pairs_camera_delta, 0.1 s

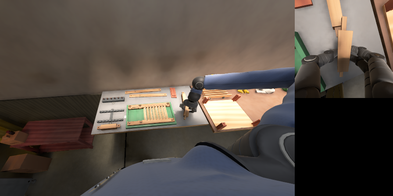R 372 104 916, 17 46 87, 93 21 -29, 32, tips 0 -28 176, 15 27 177, -15 27 177. Base. Head -15 50. Camera 838, -1 -63 -77

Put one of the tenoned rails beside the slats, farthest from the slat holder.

position x=-6 y=-8 z=-14 rotation rx=-0.1 ry=-4.1 rz=+1.4 grip=-15 thumb thumb_x=+0 thumb_y=+22 thumb_z=-8 index index_x=+0 index_y=-19 index_z=-6 middle middle_x=+0 middle_y=-18 middle_z=-6 | base forward=+0 left=+0 turn_left=-0.1
